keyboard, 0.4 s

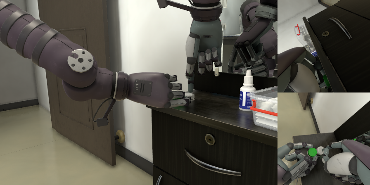R 130 113 574, -6 96 -28, 19 28 94, 0, tips 35 88 105, 30 118 140, 5 32 67, -9 30 61, -22 31 56. L 96 155 625, 67 21 71, -72 -3 69, 13, tips 15 -22 139, 15 -61 141, 7 -38 66, -9 -36 58, -23 -36 52. Camera 789, -1 21 98, 100 4 0

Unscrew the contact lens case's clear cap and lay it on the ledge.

R> f3 w5 L> x13
